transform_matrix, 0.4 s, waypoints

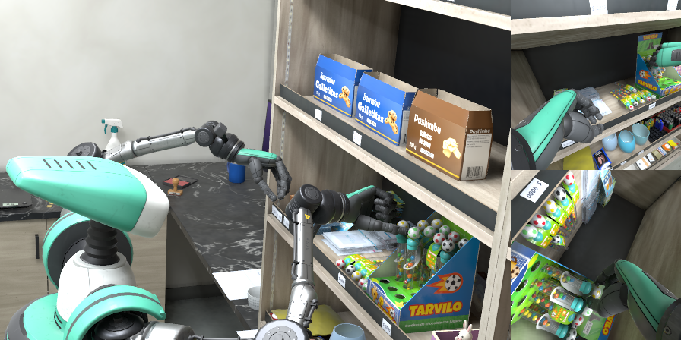R 607 -149 166, 82 -53 -22, 55 84 0, 8, tips 15 31 124, 16 64 125, 6 43 68, -10 42 60, -21 41 54. L 472 196 124, 20 -56 -81, -95 10 -30, 5, tips 15 -37 125, 21 -57 125, 4 -57 125, -13 -57 122, -28 -60 109. Base. Camera -201 -1465 745, 33 89 -30, 94 -33 5
right matrix: -0.188 0.548 0.815 0.607 0.122 0.836 -0.534 -0.149 -0.975 0.000 -0.224 0.166; gripper: 0.008; thumb: 0.015 0.031 0.124; index: 0.016 0.064 0.125; middle: 0.006 0.043 0.068; ring: -0.010 0.042 0.060; little: -0.021 0.041 0.054
left matrix: -0.248 -0.948 0.198 0.472 -0.824 0.099 -0.558 0.196 0.510 -0.301 -0.806 0.124; gripper: 0.005; thumb: 0.015 -0.037 0.125; index: 0.021 -0.057 0.125; middle: 0.004 -0.057 0.125; ring: -0.013 -0.057 0.122; little: -0.028 -0.060 0.109
base: 0.000 0.000 0.000

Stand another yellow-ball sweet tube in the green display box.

right matrix: -0.191 0.548 0.814 0.608 0.126 0.836 -0.534 -0.149 -0.973 0.001 -0.229 0.165; gripper: 0.011; thumb: 0.015 0.028 0.124; index: 0.015 0.066 0.125; middle: 0.006 0.044 0.067
left matrix: -0.249 -0.948 0.198 0.472 -0.824 0.099 -0.558 0.196 0.509 -0.302 -0.806 0.124; thumb: 0.015 -0.037 0.124; little: -0.028 -0.059 0.109
